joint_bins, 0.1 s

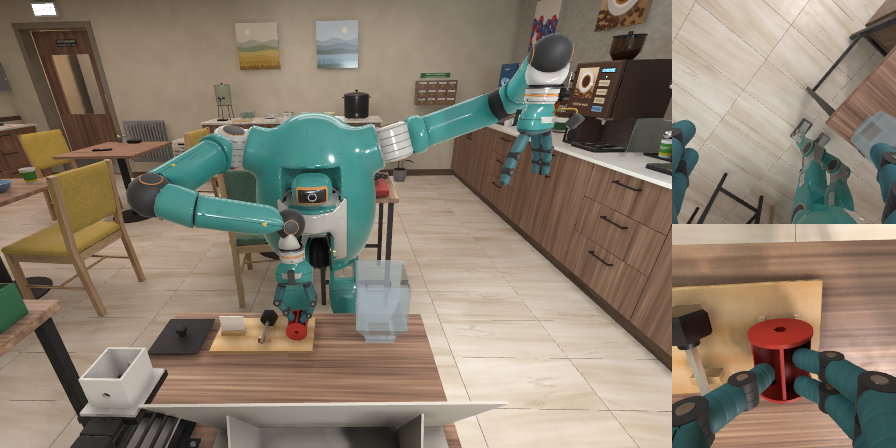R joints 88 37 -90 119 64 -76 14, 353 -28 66, 17 3 -99, -1 100 3, 13, tips 0 -16 146, 12 15 147, -12 15 147. L joints 107 120 -73 108 -66 109 -39, 283 494 404, 0 0 -100, 58 -82 0, 126, tips 0 75 145, 12 -74 147, -12 -74 147. Torso joints 475. Base. Camera 999 91 601, -91 -3 -41, -2 100 -2

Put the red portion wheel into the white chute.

128 128 128 128 128 128 128 19 128 131 128 128 124 129 128 124 128 128 128 128 128 128 128 128 255 128 128 128 128 128 128 128 128 128 128 128 128 128
